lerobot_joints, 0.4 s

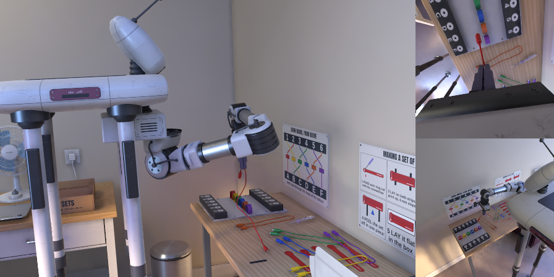R joints 43 103 -72 128 -73 91 1, 580 159 228, 8 9 -99, 100 -7 7, 1. Torso joints 611. Base. Camera 43 -1409 608, 24 96 -16, 97 -25 -5
{"j1.pos": 43.5, "j2.pos": 102.7, "j3.pos": -72.0, "j4.pos": 128.1, "j5.pos": -73.0, "j6.pos": 90.7, "j7.pos": 1.3, "grip.pos": 1, "t1.pos": 610.8, "forward.pos": 0.0, "left.pos": 0.0, "turn_left.pos": 0.0}

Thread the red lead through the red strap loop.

{"j1.pos": 24.0, "j2.pos": 96.2, "j3.pos": -78.6, "j4.pos": 106.6, "j5.pos": -77.5, "j6.pos": 92.5, "j7.pos": -42.4, "grip.pos": 0, "t1.pos": 610.8, "forward.pos": 0.0, "left.pos": -0.1, "turn_left.pos": 0.0}
